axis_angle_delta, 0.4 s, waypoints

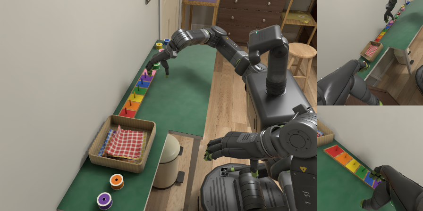R 543 -270 937, 0 0 -100, 99 -11 0, 70, tips 15 4 124, 21 89 125, 4 89 126, -13 90 122, -28 92 108. L 287 335 1083, 0 0 -100, -86 52 0, 96, tips 15 12 123, 21 -106 124, 4 -106 125, -13 -107 122, -28 -104 102. Base. Camera 446 702 1598, 7 -74 -67, -100 -9 -1

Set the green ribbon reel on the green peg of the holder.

right position: -0.1 0.3 0.1; rotation: -0.91 -0.41 -0.08 0.2; thumb: 0.0 0.0 0.0; index: 0.0 0.0 0.0; middle: 0.0 0.0 0.0; ring: 0.0 0.0 0.0; little: 0.0 0.0 0.0
left position: -0.1 0.3 -0.1; rotation: -0.87 -0.49 -0.02 0.2
base: 0.2 -0.8 -0.4
